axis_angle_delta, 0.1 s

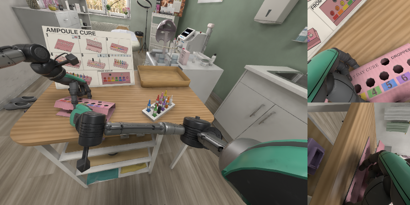R 540 -8 834, 60 -42 -68, 58 81 0, 47, tips 14 5 123, 15 89 124, 6 43 74, -10 40 66, -22 39 60. L 638 15 859, -36 -4 -93, -79 54 28, 56, tips 16 6 125, 15 -85 126, 6 -44 72, -10 -40 65, -22 -39 58. Base. Head -30 28. Camera 185 -46 1199, 63 -44 -64, -48 -87 12

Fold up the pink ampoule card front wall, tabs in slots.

right position: -0.1 0.0 -1.2; rotation: -0.53 0.83 0.16 2.6; gripper: 4.8; thumb: 0.0 0.0 0.0; index: 0.9 0.1 0.1; middle: 0.0 0.0 0.0; ring: 0.0 0.0 0.0; little: 0.0 0.0 0.0
left position: 0.2 0.0 -0.2; rotation: -0.91 -0.41 0.10 0.2; gripper: 4.1; thumb: 0.0 -0.7 0.1; index: 0.0 0.2 0.0; middle: 0.0 0.0 -0.2; ring: 0.0 -0.1 -0.2; little: 0.1 0.0 -0.1
